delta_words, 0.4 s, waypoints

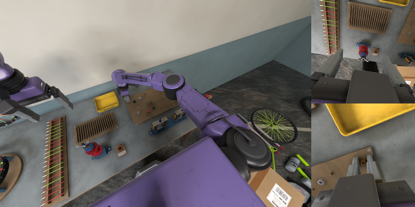R -206 608 473, 0 100 0, -31 0 95, 20. L -357 310 186, 0 100 0, 89 0 45, 94. Base. Head -27 55. Camera 622, 0 82 58, 100 0 0

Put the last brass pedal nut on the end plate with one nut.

R right 0 close 20 B500500500
